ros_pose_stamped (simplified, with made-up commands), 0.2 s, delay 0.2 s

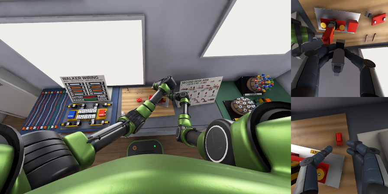R 611 -300 807, 62 -1 -79, -3 -100 -1, 35, tips 0 -26 146, 12 25 146, -12 25 147. L 577 -160 962, 30 -12 -95, 30 95 -3, 13, tips 0 15 143, 12 -15 146, -12 -15 146. Base. Camera 100 -8 1703, 49 -4 -87, -8 -100 0
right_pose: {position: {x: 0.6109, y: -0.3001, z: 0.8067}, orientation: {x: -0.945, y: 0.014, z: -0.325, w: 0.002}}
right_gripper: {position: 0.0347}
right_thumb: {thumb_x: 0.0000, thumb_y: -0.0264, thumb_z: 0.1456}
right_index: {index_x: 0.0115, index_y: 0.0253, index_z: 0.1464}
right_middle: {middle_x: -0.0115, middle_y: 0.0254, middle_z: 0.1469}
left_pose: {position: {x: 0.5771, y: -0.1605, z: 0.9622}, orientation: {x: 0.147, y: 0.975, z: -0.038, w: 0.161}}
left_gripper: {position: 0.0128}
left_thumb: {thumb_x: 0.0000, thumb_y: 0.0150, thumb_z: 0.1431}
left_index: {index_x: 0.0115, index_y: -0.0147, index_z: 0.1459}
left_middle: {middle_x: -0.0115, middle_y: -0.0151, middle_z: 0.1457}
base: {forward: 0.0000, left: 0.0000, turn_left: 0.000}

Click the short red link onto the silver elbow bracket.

right_pose: {position: {x: 0.6182, y: -0.3009, z: 0.7938}, orientation: {x: -0.940, y: -0.001, z: -0.340, w: 0.000}}
right_gripper: {position: 0.0346}
right_index: {index_x: 0.0115, index_y: 0.0252, index_z: 0.1471}
right_middle: {middle_x: -0.0115, middle_y: 0.0253, middle_z: 0.1470}
left_pose: {position: {x: 0.5666, y: -0.2014, z: 0.9689}, orientation: {x: 0.161, y: 0.971, z: -0.050, w: 0.167}}
left_gripper: {position: 0.0000}
left_thumb: {thumb_x: 0.0000, thumb_y: -0.0120, thumb_z: 0.1291}
left_index: {index_x: 0.0115, index_y: 0.0109, index_z: 0.1334}
left_middle: {middle_x: -0.0115, middle_y: 0.0095, middle_z: 0.1338}
